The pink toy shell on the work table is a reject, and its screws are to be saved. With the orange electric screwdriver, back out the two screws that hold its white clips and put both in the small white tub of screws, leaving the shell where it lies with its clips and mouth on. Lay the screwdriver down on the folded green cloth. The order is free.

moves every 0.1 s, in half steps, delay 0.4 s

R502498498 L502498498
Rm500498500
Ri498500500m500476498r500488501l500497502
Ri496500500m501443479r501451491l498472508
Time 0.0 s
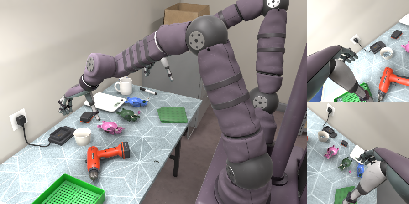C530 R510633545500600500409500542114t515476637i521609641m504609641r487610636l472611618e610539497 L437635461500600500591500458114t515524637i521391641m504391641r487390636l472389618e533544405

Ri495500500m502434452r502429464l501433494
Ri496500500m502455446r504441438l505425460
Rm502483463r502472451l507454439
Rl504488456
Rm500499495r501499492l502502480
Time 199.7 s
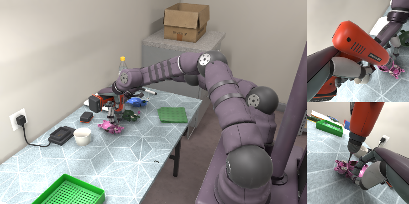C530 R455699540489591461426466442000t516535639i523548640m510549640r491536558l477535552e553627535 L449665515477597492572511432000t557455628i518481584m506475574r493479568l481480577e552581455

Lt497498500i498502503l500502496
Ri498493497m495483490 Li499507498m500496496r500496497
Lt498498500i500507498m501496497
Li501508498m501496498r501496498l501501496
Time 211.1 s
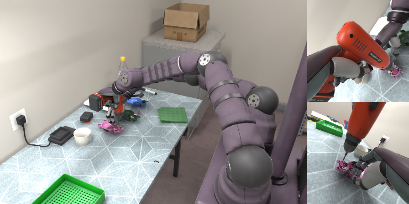C530 R455699539489591461426466442000t515535639i524550640m505549640r491536558l477535552e553627536 L449665515477597492572511432000t553450627i518478586m507475571r493477566l481479573e552581455

hold
hold
hold
hold
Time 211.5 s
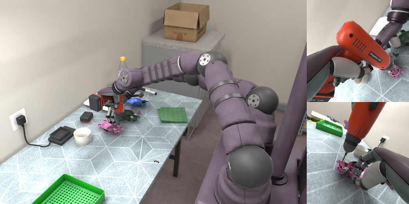C530 R455699539488591461426466442000t515535639i524550640m505549640r491536558l477535552e553627536 L449665515477597492572511432000t554450627i518478586m506475571r493477566l481479573e552581455

hold
Ri498490496m500487494
hold
hold
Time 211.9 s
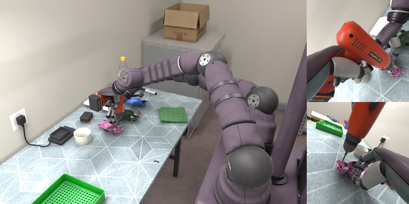C530 R455699539488591461426466442000t515535639i524550640m505549640r491536558l477535552e553627536 L449665515477597492572511432000t554450627i518478586m506475571r492477566l481479573e552581455

hold
hold
hold
hold
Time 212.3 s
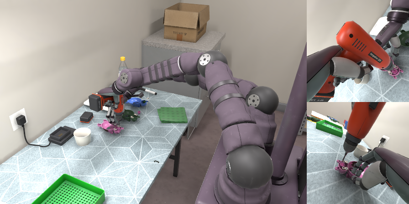C530 R455699539488591461426466442000t515535639i524550641m505549640r491536558l477535552e553627536 L449665515477597492572511432000t554450627i518478586m506475571r492477566l481479573e552581455

hold
hold
hold
hold
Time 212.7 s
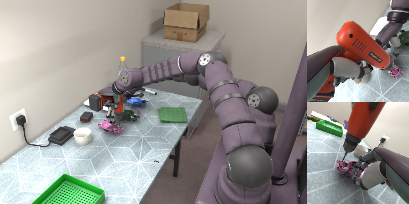C530 R455699539488591461426466442000t515535639i524550641m505549640r491536558l477535552e553627536 L449665515477597492572511432000t554450627i518478586m506475571r492477566l481479573e552581455

hold
hold
hold
hold
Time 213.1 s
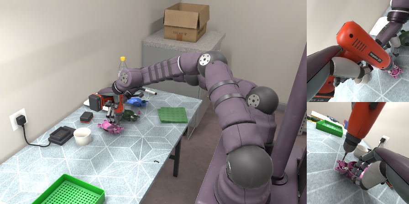C530 R455699539488591461426466442000t515535639i524550641m505549640r491536558l477535552e553627536 L449665515477597492572511432000t554450627i518478586m506475571r492477566l481479573e552581455

hold
hold
hold
hold
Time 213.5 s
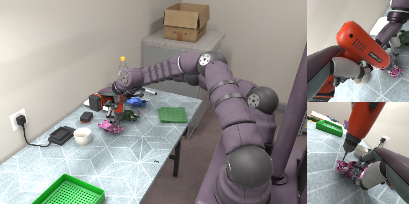C530 R455699539488591461426466442000t515535639i524550641m505549640r491536558l477535552e553627536 L449665515477597492572511432000t554450627i518478586m506475571r492477566l481479573e552581455

hold
hold
hold
hold
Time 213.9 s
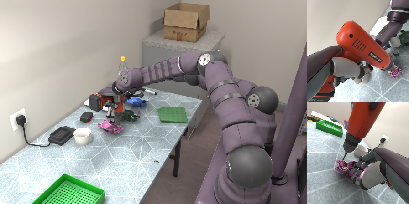C530 R455699539488591461426466442000t515535639i524550641m505549640r491536558l477535552e553627536 L449665515477597492572511432000t554450627i518478586m506475571r492477566l481479573e552581455

hold
hold
hold
hold
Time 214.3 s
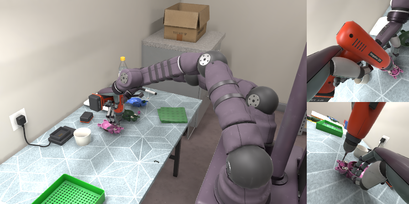C530 R455699539488591461426466442000t515535639i524550641m505549640r491536558l477535552e553627536 L449665515477597492572511432000t554450627i518478586m506475571r492477566l481479573e552581455

hold
hold
hold
hold
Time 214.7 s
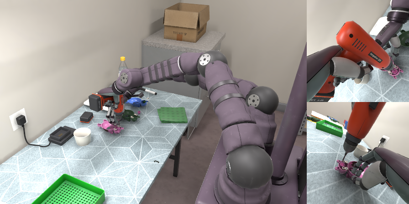C530 R455699539488591461426466442000t515535639i524550641m505549640r491536558l477535552e553627536 L449665515477597492572511432000t554450627i518478586m506475571r492477566l481479573e552581455

hold
hold
hold
hold
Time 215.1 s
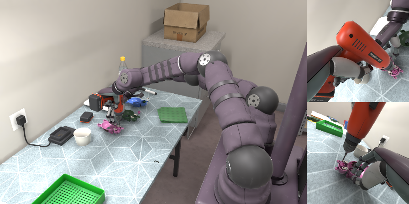C530 R455699539488591461426466442000t515535639i524550641m505549640r491536558l477535552e553627536 L449665515477597492572511432000t554450627i518478586m506475571r492477566l481479573e552581455

hold
hold
hold
hold
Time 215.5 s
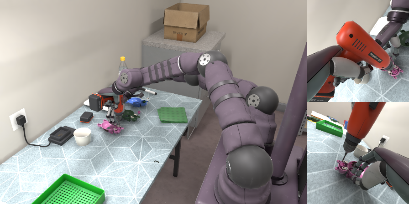C530 R455699539488591461426466442000t515535639i524550641m505549640r491536558l477535552e553627536 L449665515477597492572511432000t554450627i518478586m506475571r492477566l481479573e552581455

hold
hold
hold
hold
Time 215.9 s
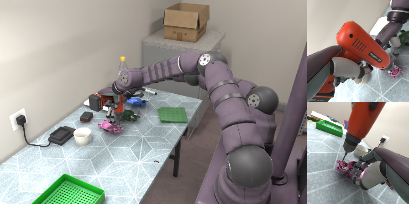C530 R455699539488591461426466442000t515535639i524550641m505549640r491536558l477535552e553627536 L449665515477597492572511432000t554450627i518478586m506475571r492477566l481479573e552581455

L500494498504500499500
L500496500506500501500
L500498502510500503500
L501500504513500504500
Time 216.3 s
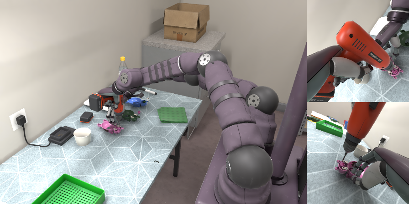C530 R455699539488591461426466442000t515535639i524550641m505549640r491536558l477535552e553627536 L449665515477597492572511432000t554450627i518478586m506475571r492477566l481479573e552581455

L499502506515500504500
L499504506513502504500
L501506504
L500504500506500501500
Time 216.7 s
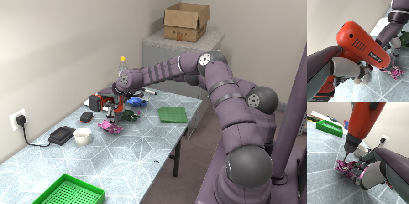C530 R455699539488591461426466442000t515535639i524550641m505549640r491536558l477535552e553627536 L449666515476597494572514432000t554450627i518478586m506475571r492477566l481479573e552581455

L502502500
hold
L502496498502500500500
hold
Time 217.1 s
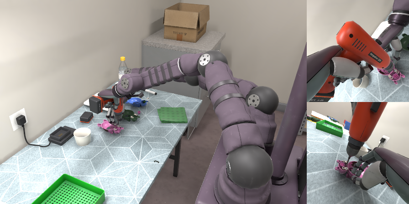C530 R455699539488591461426466442000t515535639i524550641m505549640r491536558l477535552e553627536 L449667516473596500571520433000t554450627i518478586m506475571r492477566l481479573e552581455

hold
hold
hold
hold
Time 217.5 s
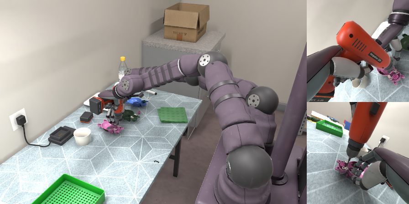C530 R455699539488591461426466442000t515535639i524550641m505549640r491536558l477535552e553627536 L449668517473596501572520433000t554450627i518478586m506475571r492477566l481479573e552582455

hold
hold
hold
hold
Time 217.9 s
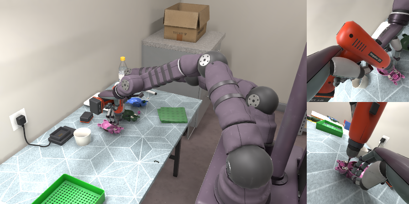C530 R455699539488591461426466442000t515535639i524550641m505549640r491536558l477535552e553627536 L449668517473596501572521433000t554450627i518478586m506475571r492477566l481479573e552582455

hold
hold
hold
hold
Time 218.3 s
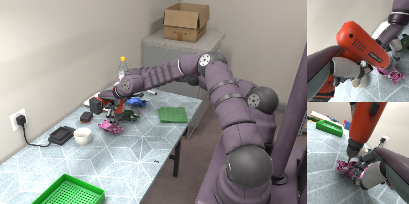C530 R455699539488591461426466442000t515535639i524550641m505549640r491536558l477535552e553627536 L449668517473596501572521433000t554450627i518478586m506475571r492477566l481479573e552582455

hold
hold
hold
hold
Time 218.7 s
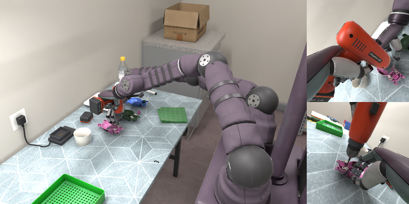C530 R455699539488591461426466442000t515535639i524550641m505549640r491536558l477535552e553627536 L449668517473596501572521433000t554450627i518478586m506475571r492477566l481479573e552582455

hold
hold
hold
hold
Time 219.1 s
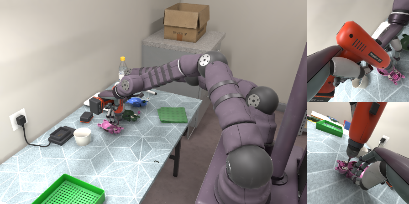C530 R455699539488591461426466442000t515535639i524550641m505549640r491536558l477535552e553627536 L449668517473596501572521433000t554450627i518478586m506475571r492477566l481479573e552582455

hold
hold
hold
hold
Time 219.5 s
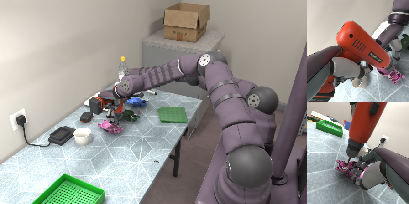C530 R455699539488591461426466442000t515535639i524550641m505549640r491536558l477535552e553627536 L449668517473596501572521433000t554450627i518478586m506475571r492477566l481479573e552582455

Rt502523491i498491495
hold
hold
hold
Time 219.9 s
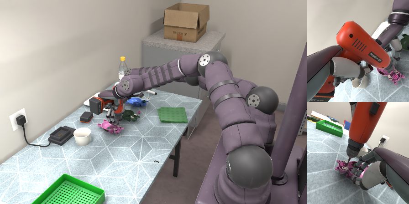C530 R455699539488591461426466442000t515535639i524550641m505549640r491536558l477535552e553627536 L449668517473596501572521433000t554450627i518478586m506475571r492477566l481479573e552582455

hold
hold
hold
hold
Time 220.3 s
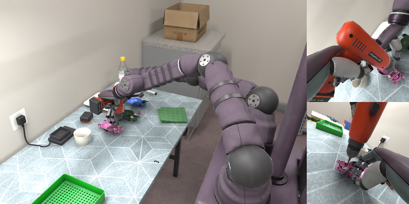C530 R455699539488591461426466442000t515535639i525550640m505549640r491536558l477535552e553627536 L449668517473596501572521433000t554450627i518478586m506475571r492477566l481479573e552582455

hold
hold
L500496500
hold
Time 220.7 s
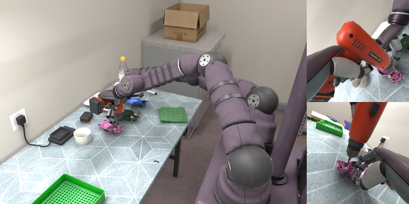C530 R455699539488591461426466442000t515535639i525550640m505549640r491536558l477535552e553627536 L449668517473596501572521433000t554450627i518478586m506475571r492477566l481479573e552582455

hold
hold
hold
hold
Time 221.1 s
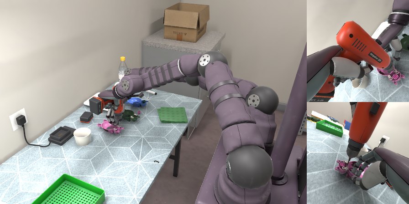C530 R455699539488591461426466442000t515535639i525550640m505549640r491536558l477535552e553627536 L449668517473596501572521433000t554450627i518478586m506475571r492477566l481479573e552582455

hold
hold
hold
hold
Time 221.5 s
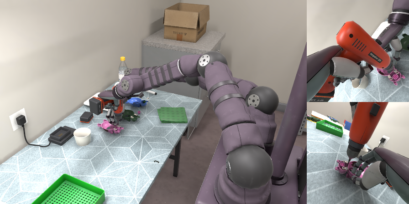C530 R455699539488591461426466442000t515535639i525550640m505549640r491536558l477535552e553627536 L448669517473596501572521433000t554450627i518478586m506475571r492477566l481479573e552582455

hold
hold
hold
hold
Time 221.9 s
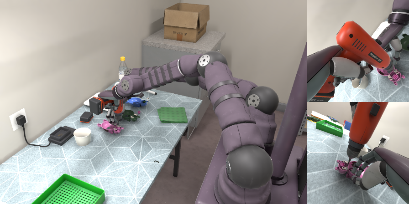C530 R455699539488591461426466442000t515535639i525550640m505549640r491536558l477535552e553627536 L448669517473596501572521433000t554450627i518478586m506475571r492477566l481479573e552582455

hold
hold
hold
hold
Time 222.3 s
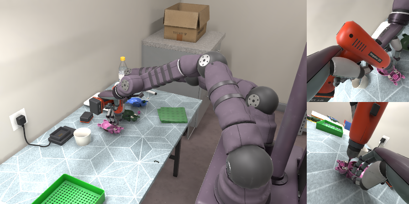C530 R455699539488591461426466442000t515535639i525550640m505549640r491536558l477535552e553627536 L448669517473596501572521433000t554450627i518478586m506475571r492477566l481479573e552582455

hold
hold
hold
hold
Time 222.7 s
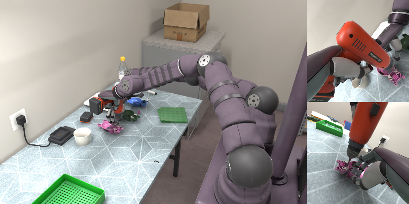C530 R455699539488591461426466442000t515535639i525550640m505549640r491536558l477535552e553627536 L448669517473596501572521433000t554450627i518478586m506475571r492477566l481479573e552582455

hold
hold
hold
hold
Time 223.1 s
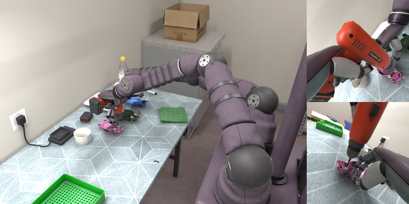C530 R455699539488591461426466442000t515535639i525550640m505549640r491536558l477535552e553627536 L448669517473596501572521433000t554450627i518478586m506475571r492477566l481479573e552582455

hold
L500494500
hold
hold
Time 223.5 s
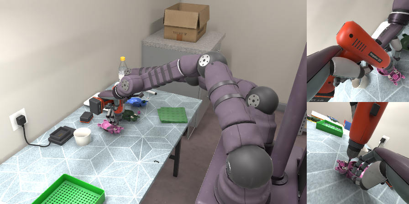C530 R455699539488591461426466442000t515535639i525550640m505549640r491536558l477535552e553627536 L448669517473596501572521433000t554450627i518478586m506475571r492477566l481479573e552582455

Ri498491497m501486493
hold
hold
Rt501522492i497491496m498484491
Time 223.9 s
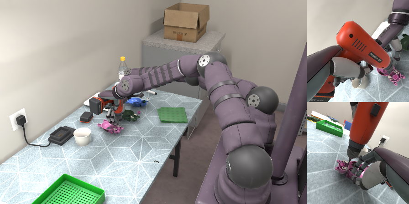C530 R455699539488591461426466442000t515535639i525550640m505549640r491536558l477535552e553627536 L448669517473596501572521433000t554450627i518478586m506475571r492477566l481479573e552582456

hold
hold
Rm500486492
hold
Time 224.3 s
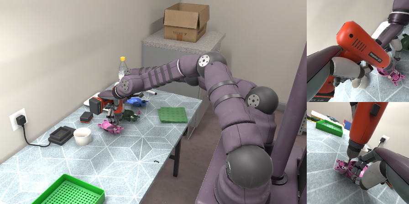C530 R455699540488591461426466442000t516535639i525551641m507549640r491536558l477535552e553627535 L448669517473596501572521433000t554450627i518478586m506475571r492477566l481479573e552582456

hold
hold
hold
hold
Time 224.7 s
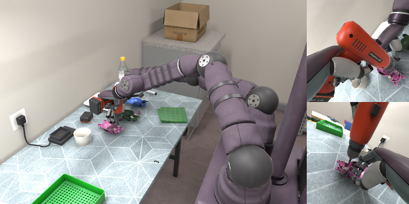C530 R455699539489591461426466442000t514535639i524550640m504549640r491536558l477535552e553627535 L448669517473596501572521433000t554450627i518478586m506475571r492477566l481479573e552582456

hold
hold
hold
hold
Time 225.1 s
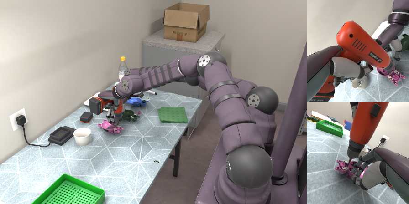C530 R455699539489591461426466442000t514535639i524550640m505549640r491536558l477535552e553627535 L448669517473596501572521433000t554450627i518478586m506475571r492477566l481479573e552582456

hold
hold
hold
hold
